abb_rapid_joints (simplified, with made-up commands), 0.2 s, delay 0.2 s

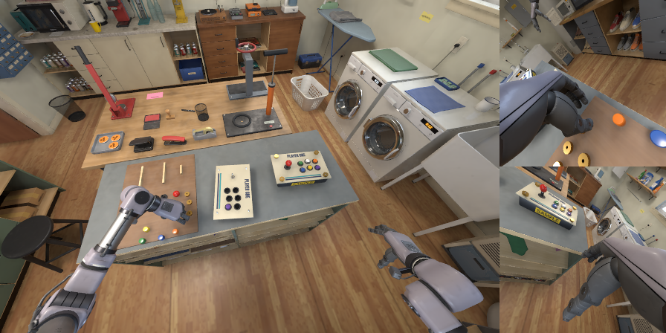R joints -30 65 126 28 -50 44, 399 -420 194, 0 0 -100, 100 0 0, 96, tips 15 -12 123, 26 105 124, 5 106 125, -16 106 122, -40 102 103. L joints -3 40 102 77 -91 -80, 364 368 92, 0 0 -100, 0 100 0, 30, tips 15 -25 124, 22 -69 125, 5 -70 125, -11 -40 66, -27 -37 59. Torso joints 775. Base. Head 11 57. Camera 228 14 855, 53 11 -84, 20 -98 0
T_ROB_R: MoveAbsJ [-29.6,65.0,126.4,28.0,-50.2,44.4], v10, fine, tool0;
T_ROB_R: g_MoveTo 96.0;
T_ROB_R: Set_thumb [15.0,-12.1,123.1];
T_ROB_R: Set_index [25.9,105.4,124.4];
T_ROB_R: Set_middle [5.0,106.3,125.3];
T_ROB_R: Set_ring [-16.1,106.2,121.7];
T_ROB_R: Set_little [-39.7,102.0,103.2];
T_ROB_L: MoveAbsJ [-2.5,40.1,101.8,76.9,-90.6,-80.4], v10, fine, tool0;
T_ROB_L: g_MoveTo 29.6;
T_ROB_L: Set_thumb [14.6,-24.7,124.3];
T_ROB_L: Set_index [22.4,-69.0,125.3];
T_ROB_L: Set_middle [5.0,-69.7,125.1];
T_ROB_L: Set_ring [-11.3,-40.2,65.9];
T_ROB_L: Set_little [-27.0,-37.4,59.3];
Set_torso [774.8];
Set_base [0.0,0.0,0.0];
Set_head [11.4,57.3];

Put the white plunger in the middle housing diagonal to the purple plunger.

T_ROB_R: MoveAbsJ [-29.7,65.0,126.4,27.9,-50.2,44.4], v10, fine, tool0;
T_ROB_L: MoveAbsJ [-7.5,53.1,93.0,89.3,-91.0,-100.9], v300, fine, tool0;
T_ROB_L: Set_thumb [14.5,-24.2,124.2];
T_ROB_L: Set_index [21.9,-68.5,125.2];
T_ROB_L: Set_middle [5.0,-69.5,125.1];
T_ROB_L: Set_ring [-11.4,-40.0,65.6];
T_ROB_L: Set_little [-27.3,-37.3,59.4];
Set_head [11.3,57.3];
